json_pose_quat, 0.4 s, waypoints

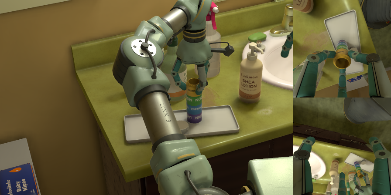R 444 -93 254, 0 0 -100, 0 100 0, 142, tips 0 -82 147, 71 41 147, -71 41 147. L 609 158 117, 0 0 -100, -96 -27 0, 36, tips 0 25 144, 20 -14 144, -25 -13 144. Base. Camera -518 310 853, 83 -1 -56, -6 -100 -6
{"right": {"position": [0.444, -0.093, 0.254], "rotation": [0.002, -0.001, -1.000, 0.000], "gripper": 0.142, "thumb": [0.000, -0.082, 0.147], "index": [0.071, 0.041, 0.147], "middle": [-0.071, 0.041, 0.147]}, "left": {"position": [0.609, 0.158, 0.117], "rotation": [0.000, 0.798, -0.602, 0.000], "gripper": 0.036, "thumb": [0.000, 0.025, 0.144], "index": [0.020, -0.014, 0.144], "middle": [-0.025, -0.013, 0.144]}, "base": [0.000, 0.000, 0.000]}

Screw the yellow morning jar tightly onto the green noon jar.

{"right": {"position": [0.443, -0.092, 0.255]}, "left": {"position": [0.610, 0.145, 0.127], "rotation": [0.001, 0.821, -0.571, 0.001], "gripper": 0.021, "thumb": [0.000, -0.004, 0.129], "index": [-0.014, 0.007, 0.119], "middle": [0.012, 0.008, 0.119]}}
